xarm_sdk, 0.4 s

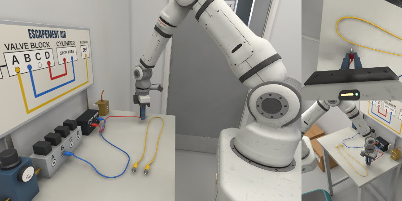R 529 -208 34, -1 -1 -100, -60 80 0, 12. Base. Camera 219 510 418, 33 -88 -36, -93 -36 4
arm.set_servo_cartesian([529.0, -208.3, 34.1, 180.0, -1.0, -143.4])
arm.set_gripper_position(97)
base.move(0.0, 0.0, 0.0)

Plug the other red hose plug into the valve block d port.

arm.set_servo_cartesian([543.3, -158.1, 61.9, 179.6, -1.0, -113.6])
arm.set_gripper_position(3)
base.move(0.1, 0.0, 0.0)
